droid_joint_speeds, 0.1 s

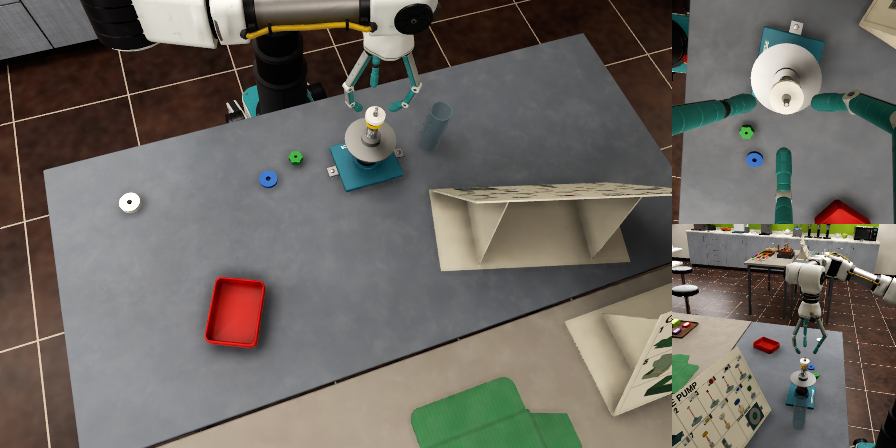R joints 109 23 -93 91 -75 93 -89, 487 16 1064, -1 -1 -100, 92 -39 0, 56, tips 0 -35 200, 30 17 200, -30 17 199. Torso joints 341. Base. Camera 935 -310 1791, -32 19 -93, 43 90 4

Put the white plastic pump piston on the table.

[-0.17, 0.01, -0.08, 0.08, -0.16, -0.15, 0.05, 0.68, 0.000, 0.000, 0.000, 0.000, 0.000, 0.000, 0.000, 0.000, 0.000, 0.000, 0.000, 0.000, 0.00]
